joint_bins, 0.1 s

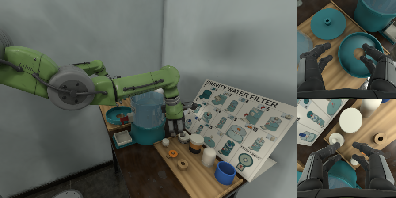R joints 11 14 27 51 145 94 -69, 616 -329 95, 22 -16 -96, -84 -53 -11, 29, tips 18 -23 146, 18 23 147, -18 23 147, -18 -22 146. L joints 4 2 28 61 62 -91 48, 587 94 103, 30 -53 -79, -87 -49 0, 78, tips 18 47 147, 18 -47 146, -18 -47 146, -18 46 147. Torso joints 787. Base. Camera 189 -596 471, 61 67 -42, 74 -67 1

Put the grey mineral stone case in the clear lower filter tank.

125 155 112 104 128 125 136 60 128 128 128 128 128 128 128 128 128 128 128 128 128 128 128 128 128 128 128 158 128 128 128 128 128 128 128 128 128 128 128 128 128 128 128 128
